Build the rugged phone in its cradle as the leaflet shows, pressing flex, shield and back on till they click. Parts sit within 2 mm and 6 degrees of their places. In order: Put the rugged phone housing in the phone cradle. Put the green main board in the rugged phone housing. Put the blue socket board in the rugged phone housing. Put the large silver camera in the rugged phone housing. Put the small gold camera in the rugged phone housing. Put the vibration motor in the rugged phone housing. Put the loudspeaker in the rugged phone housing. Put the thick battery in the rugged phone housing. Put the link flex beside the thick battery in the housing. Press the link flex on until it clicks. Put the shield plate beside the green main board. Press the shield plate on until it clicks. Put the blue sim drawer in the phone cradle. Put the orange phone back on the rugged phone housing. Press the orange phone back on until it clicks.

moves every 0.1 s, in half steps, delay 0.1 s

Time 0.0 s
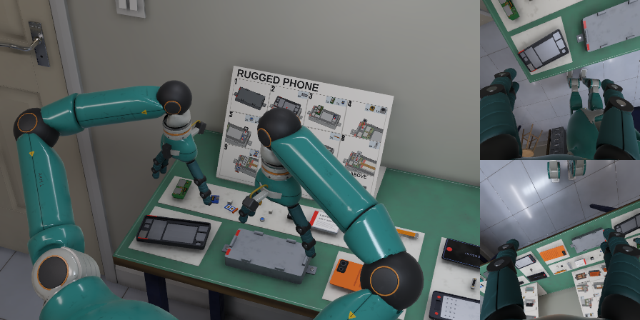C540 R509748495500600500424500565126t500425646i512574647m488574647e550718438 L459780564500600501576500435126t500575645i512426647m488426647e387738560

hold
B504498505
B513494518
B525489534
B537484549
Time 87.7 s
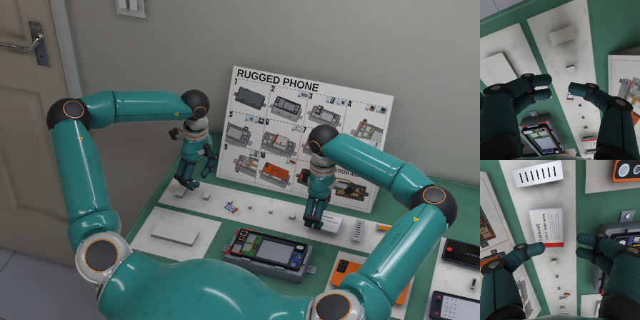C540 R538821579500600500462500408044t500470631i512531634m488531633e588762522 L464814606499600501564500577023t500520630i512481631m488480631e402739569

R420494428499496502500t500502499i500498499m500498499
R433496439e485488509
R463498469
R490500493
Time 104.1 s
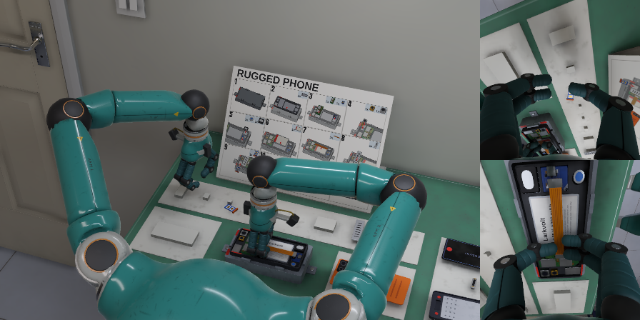C540 R503824556500600500466499406006t500488629i512510630m488512630e575762532 L464815606499600501564500577023t500520630i512481631m488480631e402738569

Rt500501500i500499500m500499500
Rt500500499i500499500m500499500
Rt500498500i500502500m500502500
Rt500497500i500503500m500503500
Rt500496500i500504500m500504500
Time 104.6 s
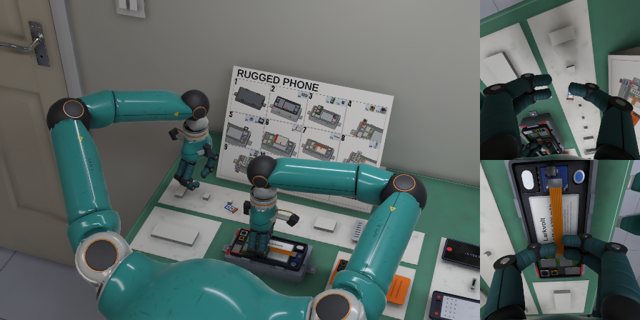C540 R503824556500600500466499406007t500487629i512510630m488512630e575762532 L464815606499600501564500577023t500520630i512481631m488480631e402738569

Rt500497500
Rt500498500i500502500
Ri500502500
R500494500
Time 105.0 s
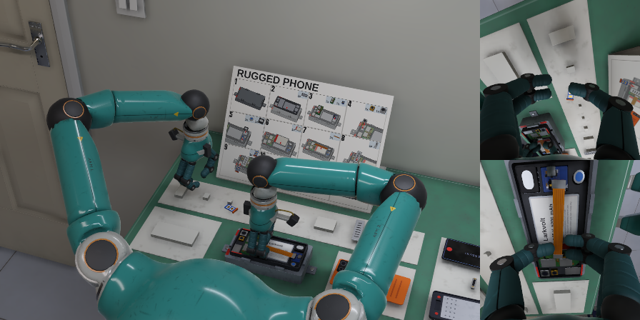C540 R503824556500600500466499406014t500484629i512514630m488515630e575762532 L464815606499600501564500577023t500520630i512481631m488480631e402738569

R502482501
R509478504506500499500
R524486507511500498500
R535494509515500495500
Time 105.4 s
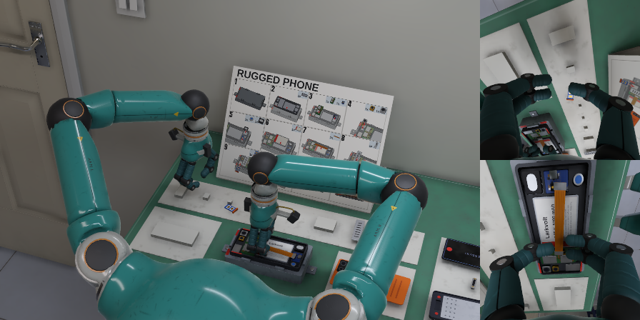C540 R504822556500600501466501406015t500483629i512515630m488516630e575760531 L464815606499600501564500577023t500520630i512481631m488480631e402738569

R537498510514500493500
R526500508511500495500
hold
R504502501
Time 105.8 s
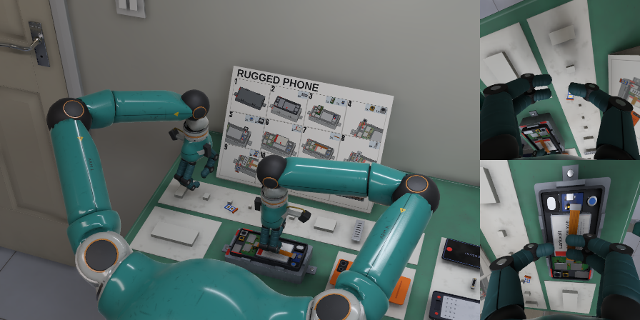C540 R511821559504599511466511407015t500483629i512516630m488516630e580759528 L464815606499600501564500577023t500520630i512481631m488480631e402738569

R502500501
hold
hold
R495498489493500503500
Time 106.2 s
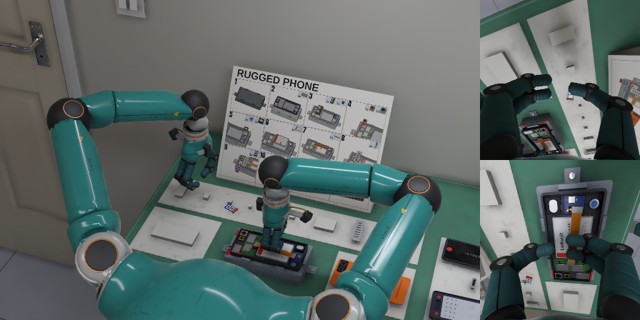C540 R512821559504599511466512407015t500483629i512516630m488516630e581759527 L464815606499600501564500577023t500520630i512481631m488480631e402738569

R492496480487500506500
R493500478484500506500
R494506484487498506500e500504500
R497512491492498502500
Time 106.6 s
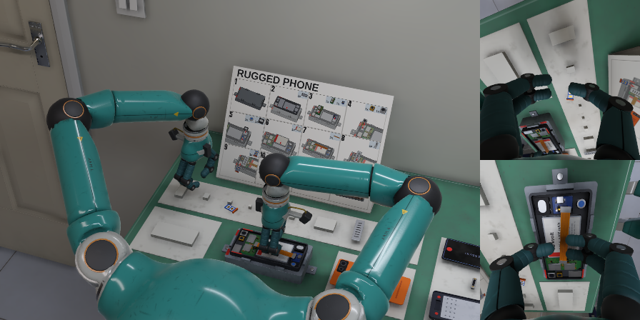C540 R510821555500600502466502406015t500483629i512516630m488516630e581760527 L464815606499600501564500577023t500520630i512481631m488480631e402738569

R499514494
R499514497
R500514500
R500510500
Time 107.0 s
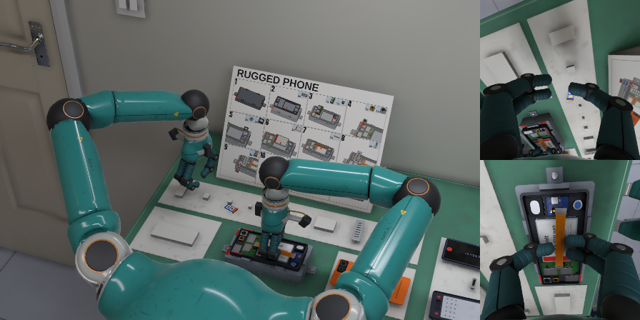C540 R510823554500600500467500406015t500483629i512516630m488516630e581761528 L464815606499600501564500577023t500520630i512481631m488480631e402739569

hold
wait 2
Rt500505500i500495500m500495500
hold
Rt500505500
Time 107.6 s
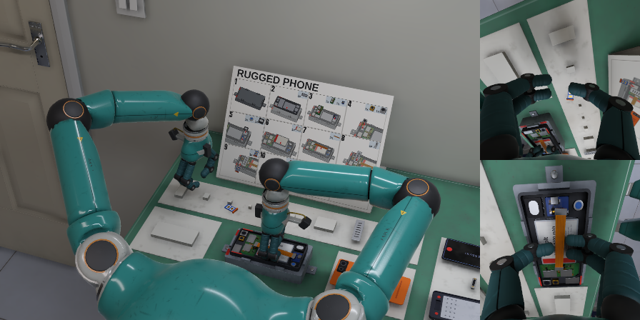C540 R510824554500600500467500406014t500484629i512515630m488515630e581762528 L464815606499600501564500577023t500520630i512481631m488480631e402739569

Rt500504500i500495500m500495500
Rt500499500i500499500m500499500
Rt500501499i500498499m500498499
Rt500501498
Rt500503498i500498499m500498499
hold
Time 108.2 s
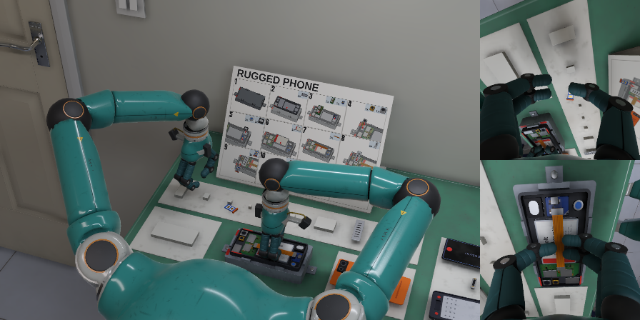C540 R510824554500600500467500406007t500487629i512511631m488511631e581762528 L464815606499600501564500577023t500520630i512481631m488480631e402739569

hold
Rt500502499i500499499m500499499
Rt500500499i500499500m500499500
Rt500498500i500502500m500502500
Rt500497500i500503500m500503500
Rt500496500i500505500m500505500
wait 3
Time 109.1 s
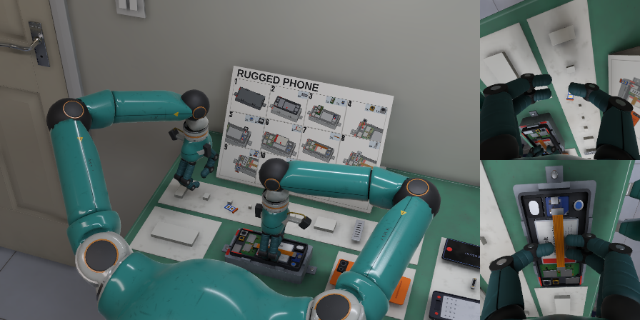C540 R510824554500600500467500406016t500483629i512516631m488516631e581762528 L464815606499600501564500577023t500520630i512481631m488480631e402739569

R500494500
R500486500
R502482504503500499500
R504484512509500497500
R507492519513500494500
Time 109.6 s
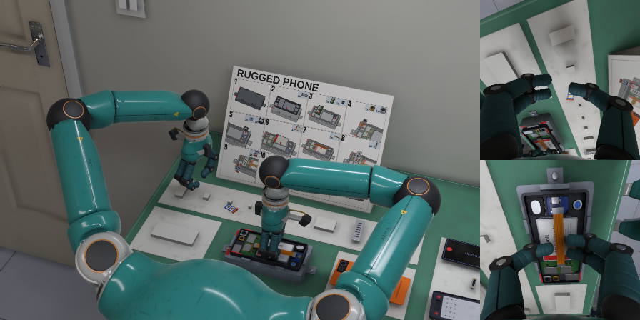C540 R510822554500600501467501406016t500483629i512516631m488516631e581760528 L464815606499600501564500577023t500520630i512481631m488480631e402739569

R509498523516500494500
R508500517512500496500
hold
R501500503503500499500
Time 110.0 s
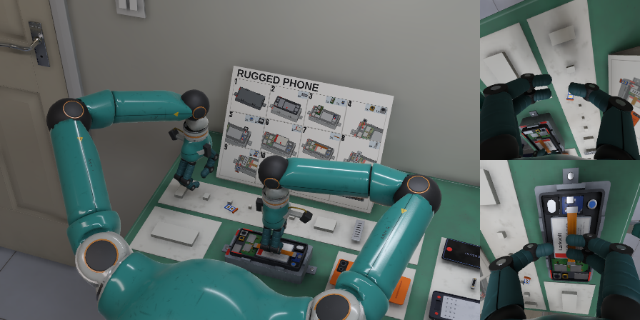C540 R512821559504599511467511406016t500483629i512516631m488516631e581759527 L464815606499600501564500577023t500520630i512481631m488480631e402739569

hold
R500500500
hold
hold
R500508500
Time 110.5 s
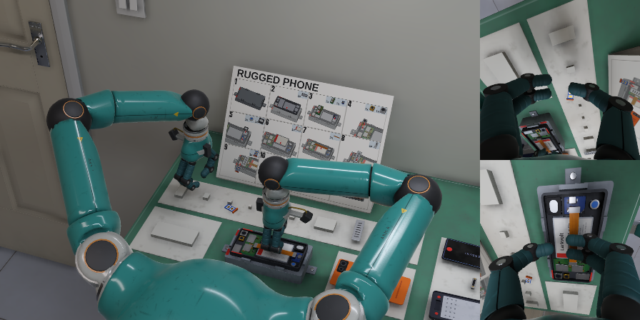C540 R512821559504599512467512406016t500483629i512516631m488516631e581759527 L464815606499600501564500577023t500520630i512481631m488480631e402739569

R500514500
R498516499
R498510499
R500508500
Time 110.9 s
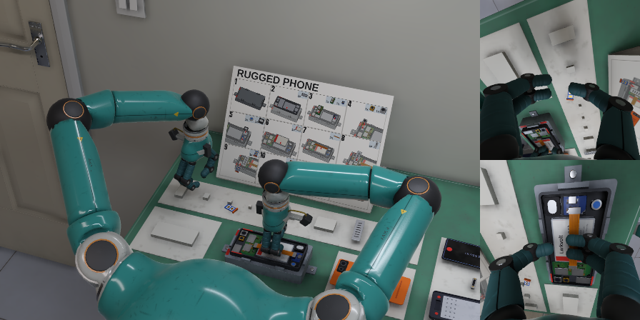C540 R512823559504599512467512406016t500483629i512516631m488516631e581760528 L464815606499600501564500577023t500520630i512481631m488480631e402739569

R500510500
R502512501
R501514503
R501518503
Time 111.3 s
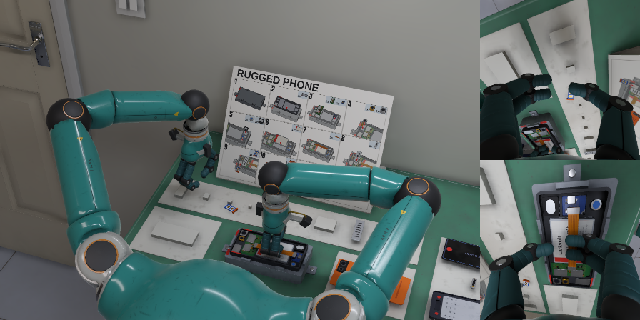C540 R512824558504599512467512406015t500483629i512515629m488515629e581761528 L464814606499600501564500577023t500520630i512481631m488480631e402739569

R501520503i500502502m500502502
Ri500503503m500503503
Ri500503504m500503504
R502516504i500504505m500504505
R502514504
R502502504i500504505m500505505e499494502
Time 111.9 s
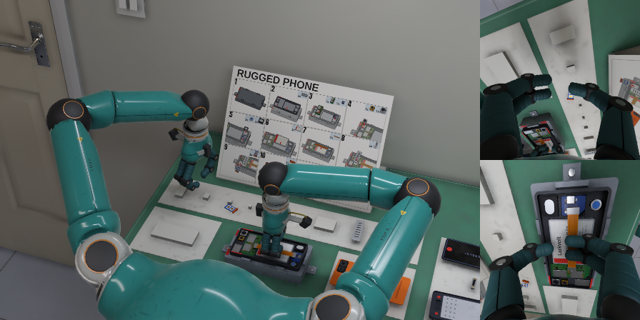C540 R511825558503599512467512406015t500482629i512514628m488514628e581761528 L464814606499600501564500577023t500520630i512481631m488480631e402739569

R502488504i500505505m500505505e497486498
R502478501i500504504m500504504e498480496
R501470498i500501500m500501500e502480494
R500478500i500498498m500498498e499488497
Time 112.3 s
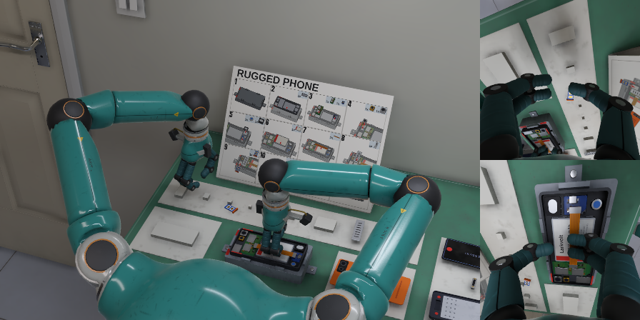C540 R512822559504599511467512406019t500482629i512519633m488519633e581759527 L464815606499600501564501577023t500520630i512481631m488480631e402739569

Rm500497497
Ri500498498
R500500500
hold
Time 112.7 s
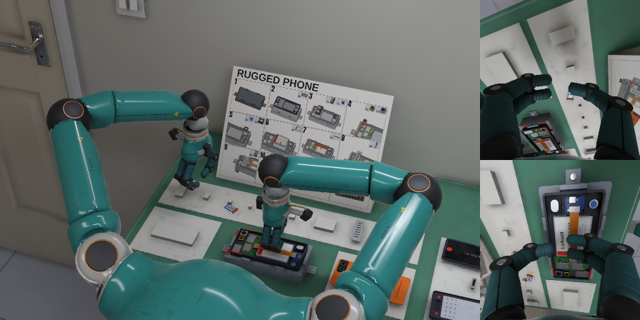C540 R512819559504599512467512406017t500482629i512517631m488516631e581757527 L464814606499600501564500577023t500520630i512481631m488480631e402739569

hold
R516500505499516502500t500496500i500504500m500505500
R534502510497532501500
R553504514496546502500i500504500m500504500
R566504517496558502500
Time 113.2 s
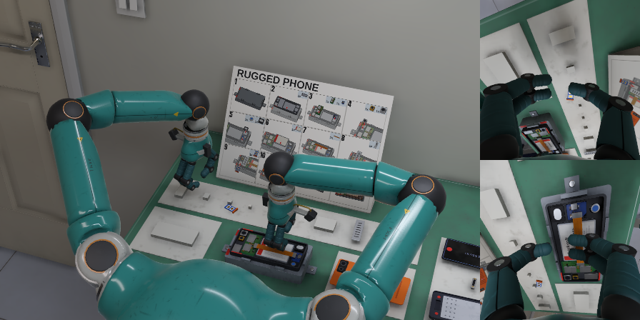C540 R517820560505599510453511413023t500479629i512519631m488520631e582758526 L464815606499600501564500577023t500520630i512481631m488480631e402739569

R575504521495570504500
R581506522495576504500e535500468
R586506523497576505500
R587504524497578505500
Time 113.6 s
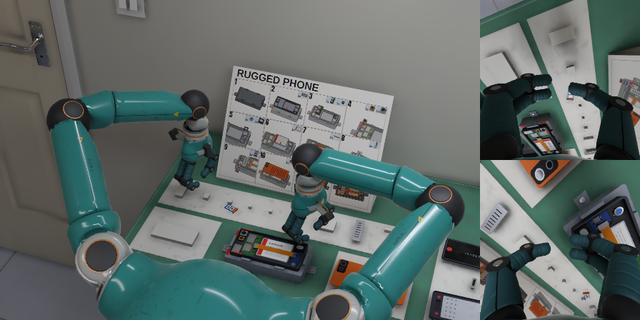C540 R533821565505600504415506448025t500478629i512521631m488521631e590758520 L464815606499600501564500577023t500520630i512481631m488480631e402739569

R586506523498578506500
R579506521499576504500
R566506517499568504500e522502474
R552506512501558503500e516500479
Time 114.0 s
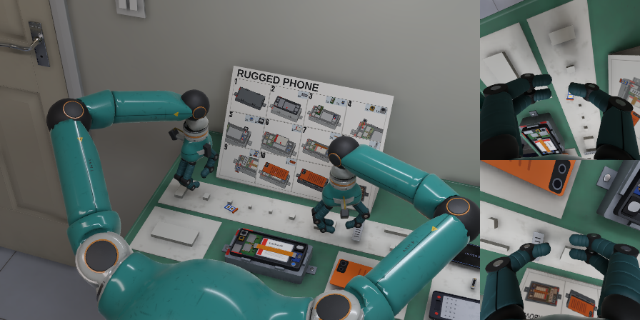C540 R551822569502600500400502503025t500478629i512521631m488521631e598760512 L464815606499600501564500577023t500520630i512481631m488480631e402739569

R539506509501540503500e512502486
R531510508501524503500e510506488
R523518508502512501500e504502493
R515528503e503510499
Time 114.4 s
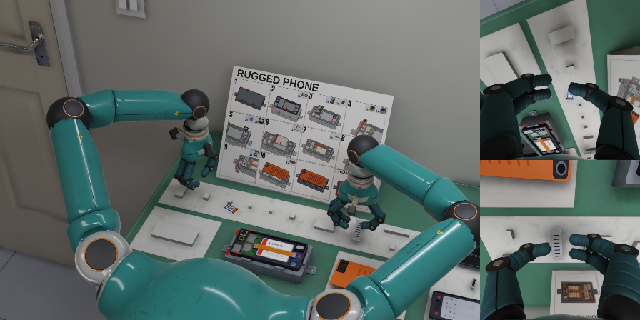C540 R559824571499600500404499530025t500478629i512521631m488521631e601760508 L464814606499600501564500577023t500520630i512481631m488480631e402738569

R508514503
hold
hold
hold
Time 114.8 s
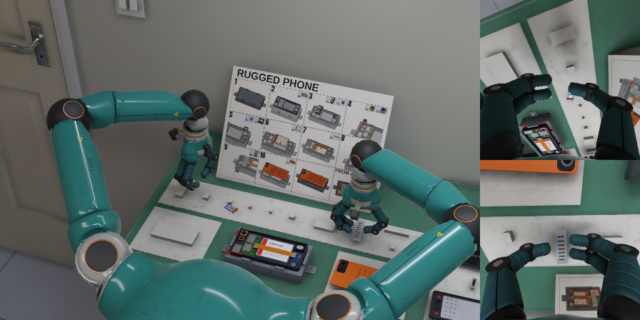C540 R561827572500600500405500530025t500478629i512521631m488521631e601762508 L464815606499600501564500577023t500520630i512481631m488480631e402739569

hold
R498510499
R498520499501498498500
R500526500
R499524502
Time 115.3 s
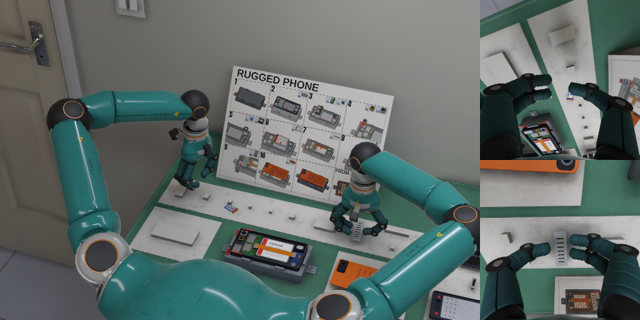C540 R561829572500600500404500529025t500478629i512521631m488521631e601763508 L464815606499600501564500577023t500520630i512481631m488480631e402739569

hold
R500504500
hold
hold
Rt500506501i500495500m500495500
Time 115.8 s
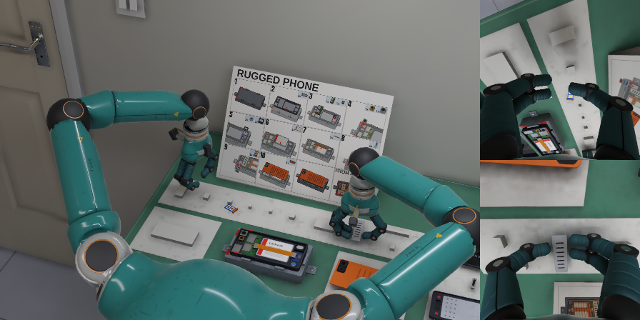C540 R560832572500600501404500529025t500478629i512521631m488521631e601764509 L464815606499600501564500577023t500520630i512481631m488480631e402739569

hold
Rt500505500i500495500m500495500
Rt500500499i500495500m500495500
Ri500499499m500499499
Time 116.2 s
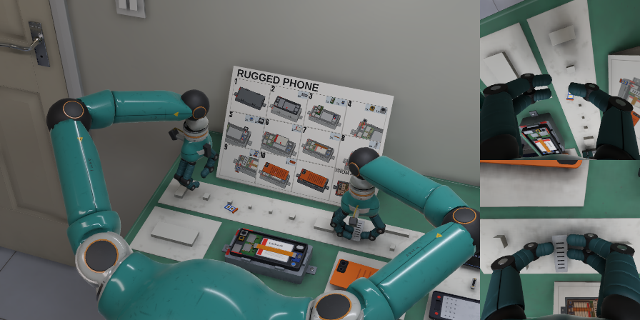C540 R560832572500600501404500529017t500483630i512517631m488517631e601764509 L464815606499600501564500577023t500520630i512481631m488480631e402739569

Rt500502498i500498498m500498498
Rt500504497i500498498m500498498
Rt500503498i500499499m500499499
Rt500503499i500498500m500498500
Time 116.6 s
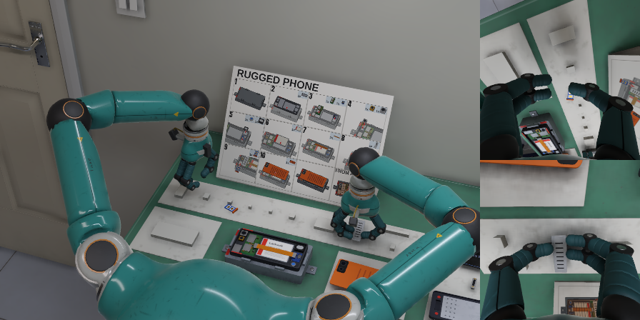C540 R561832572500600501404500529017t500482629i512516630m488516630e601764509 L464815606499600501564500577023t500520630i512481631m488480631e402739569

hold
R500496500t500503499i500497499
R500488500t500504499m500497499
R497478501i500497499m500496499
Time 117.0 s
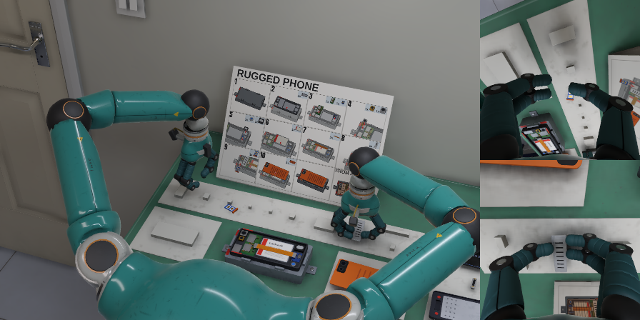C540 R561831572500600501404500529016t500483629i512515630m488516631e601764509 L464815606499600501564500577023t500520630i512481631m488480631e402739569

R496470499
R481468497i500497499
R456474490t500505498i500497499
R429480484
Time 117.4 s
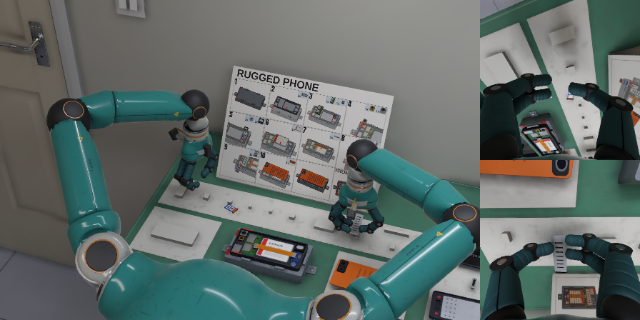C540 R557825571500600501404500529015t500483630i512515630m488515630e601762509 L464815606499600501564500577023t500520630i512481631m488480631e402739569

R409486478500502500500e469482532
R394490476
R388490474499502502500
R388492474499502502500
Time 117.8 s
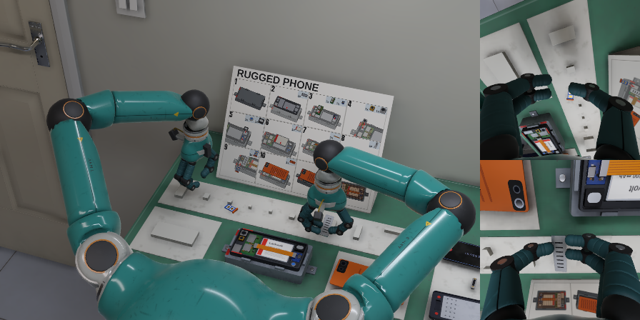C540 R537822567500600501405500530015t500483630i512515630m488515630e595759515 L464815606499600501564500577023t500520630i512481631m488480631e402739569

R386492473499504502500
R388492474e432482549
R394492476500502500500e430482545
R406494479500502500500e433490540
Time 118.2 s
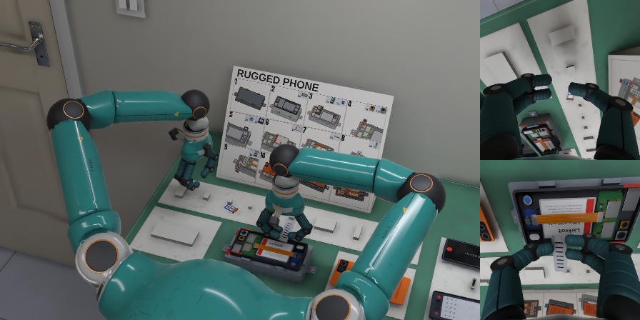C540 R513820561500600500405500532015t500483630i512515630m488515630e582756526 L464815606499600501564500577023t500520630i512481631m488480631e402739569

R421496482e441492531
R439498486499502502500e454496522
R454502489
R468506494
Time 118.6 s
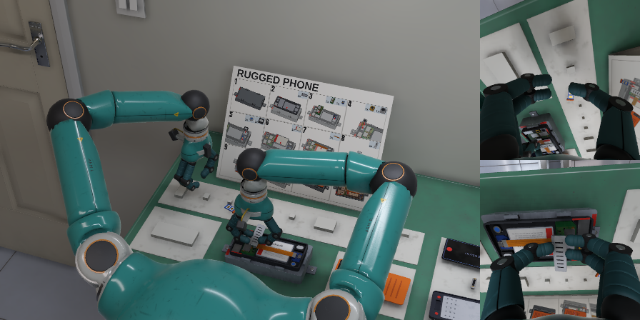C540 R497820557500600500406500534015t500483630i512515630m488515630e569755533 L464815606499600501564500577023t500520630i512481631m488480631e402739569

R481516497
R489516498
hold
R500502500
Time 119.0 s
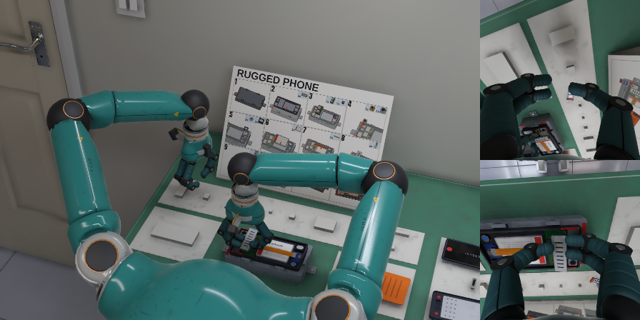C540 R493822556500600500406500534015t500483630i512515630m488515630e565756535 L464815606499600501564500577023t500520630i512481631m488480631e402739569

hold
hold
Rt500505497i500497500
hold
hold
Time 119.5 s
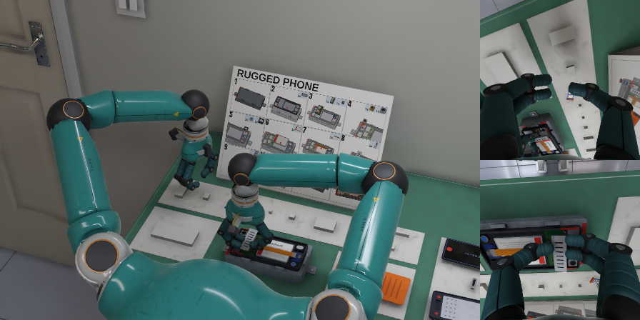C540 R493822556500600500406500533015t500483630i512515631m488515631e565756535 L464815606499600501564500577023t500520630i512481631m488480631e402739569

R498500499500500493500
R498502499497500486500
R497502501494500484500
R499502502494500484500
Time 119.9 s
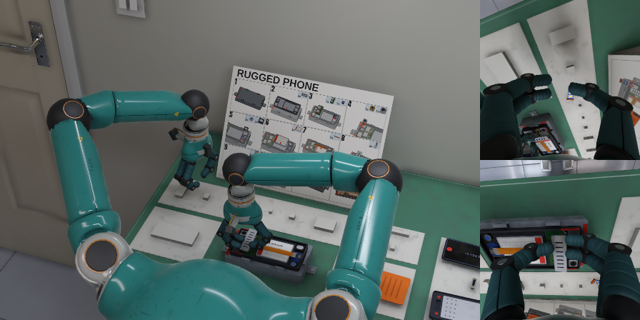C540 R493823556506600498406506533015t500483630i512515631m488515631e562755536 L464815606499600501564500577023t500520630i512481631m488480631e402739569

R500504500496500488500
R500506500497500493500
R500506500499500497500
hold
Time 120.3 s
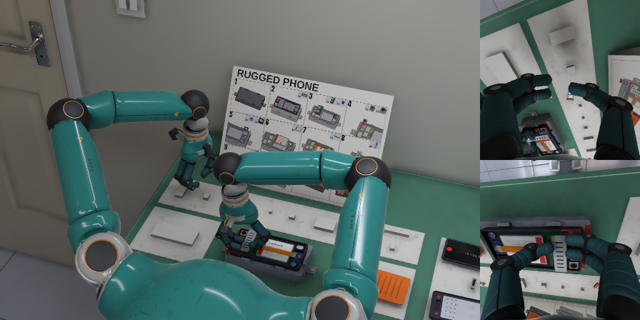C540 R493824556513599495407514533015t500483630i512515631m488515631e557755537 L464815606499600501564500577023t500520630i512481631m488480631e402739569

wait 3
Rt500503498i500498499m500498499
Rt500499500i500499500m500499500
Rt500498500i500502500m500502500
Rt500497500i500503500m500503500
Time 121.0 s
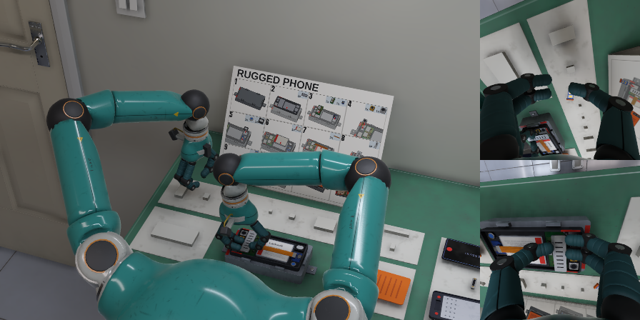C540 R493824556514599496407514533016t500482630i512515631m488515631e557755538 L464815606499600501564500577023t500520630i512481631m488480631e402739569

Rt500496500i500505500m500505500
Rt500497500
hold
Rt500500499
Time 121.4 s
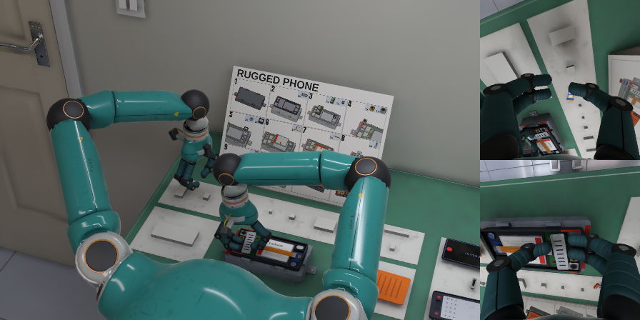C540 R493824556514599496407514533024t500478630i512519631m488519631e557755538 L464815606499600501564500577023t500520630i512481631m488480631e402739569

R500494500
R500484500
R509480504
R523488508501500503500
R532496509
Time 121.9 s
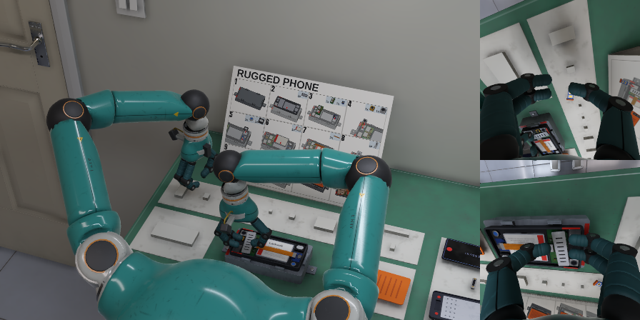C540 R494821556514599496407514533024t500479629i512520631m488520631e558754537 L464815606499600501564500577023t500520630i512481631m488480631e402739569

R533500508501500503500
R524500507501500503500
hold
hold
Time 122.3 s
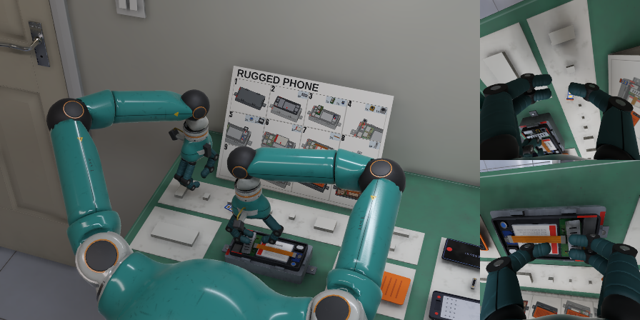C540 R500821558511599496406512533024t500479629i512520631m488520631e564755535 L464815606499600501564500577023t500520630i512481631m488480631e402739569

hold
hold
hold
R484500495503500509500e505494496
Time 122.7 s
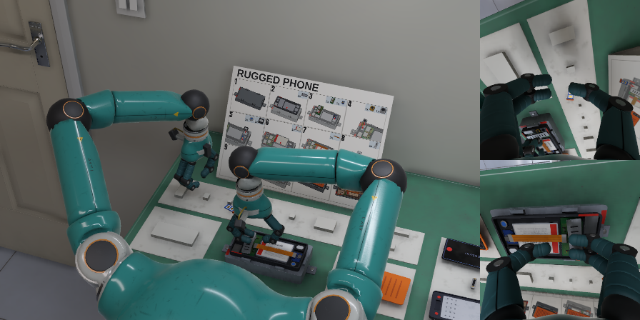C540 R500821558511599496406512533024t500479629i512520631m488520631e564755535 L464815606499600501564500577023t500520630i512481631m488480631e402739569

R471500490508500517500
R471502490506500516500
R480504494504500512500
R486508496
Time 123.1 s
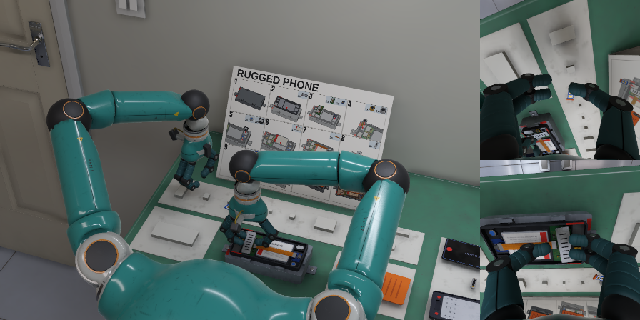C540 R495821557501600500406501533024t500479629i512520631m488520631e566754534 L464815606499600501564500577023t500520630i512481631m488480631e402739569

R491512496
R494514498
R498514499
R500510500
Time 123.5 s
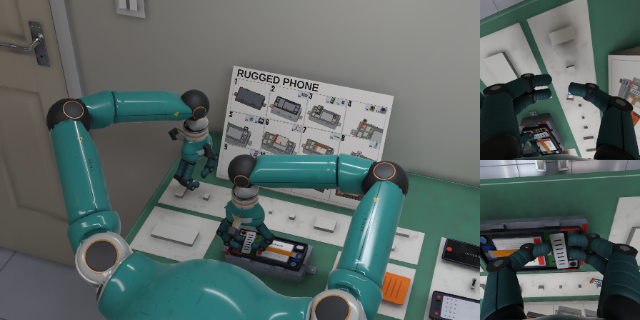C540 R493823556499600501406499533024t500479629i512520631m488520631e565756535 L464815606499600501564500577023t500520630i512481631m488480631e402739569

hold
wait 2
Rt500506500i500494499m500495500
hold
Rm500495500
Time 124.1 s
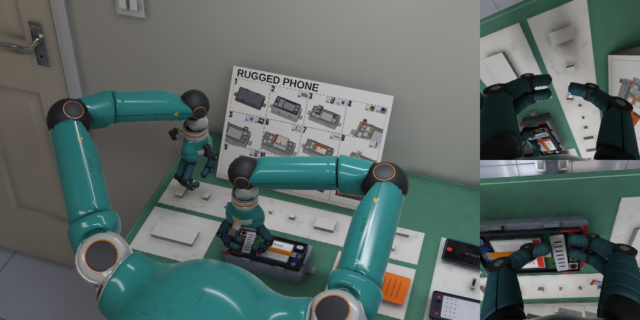C540 R493824556499600501406499533023t500480629i512519631m488519631e565757535 L464815606499600501564500577023t500520630i512481631m488480631e402739569

Rt500503500i500495500m500495500
Rt500498500i500499500m500495500
Rt500500499i500499499m500498499
Rt500502498i500499498
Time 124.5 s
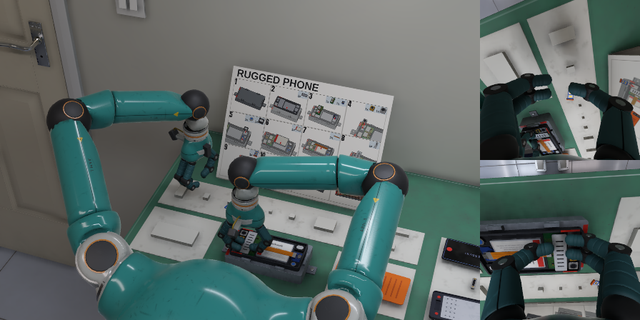C540 R493824556499600501406499533015t500483630i512515631m488515631e565757535 L464815606499600501564500577023t500520630i512481631m488480631e402739569

Ri500499499
Rt500504498i500497499m500498498
Rm500497499
hold
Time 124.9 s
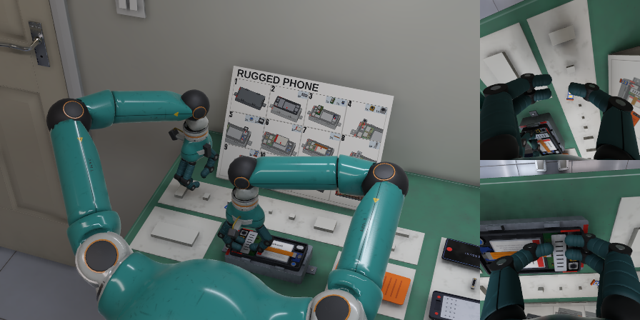C540 R493824556499600501406499533015t500482630i512515630m488514631e565757535 L464815606499600501564500577023t500520630i512481631m488480631e402739569

Rt500503499
hold
hold
Rt500502499i500499499m500499499
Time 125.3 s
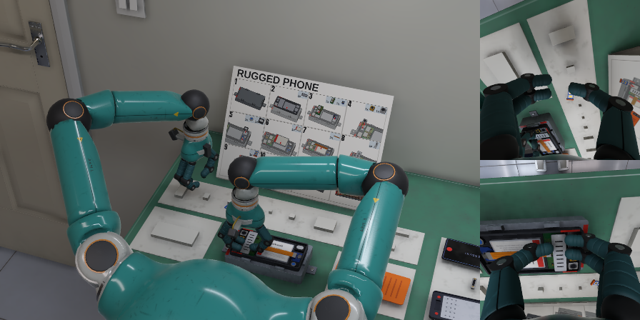C540 R493824556499600501406499533015t500482630i512514630m488514631e565757535 L464815606499600501564500577023t500520630i512481631m488480631e402739569

Rt500500499i500501500m500501500
Rt500498500i500502500m500502500
Rt500497500i500503500m500503500
Rt500496500i500505500m500505500
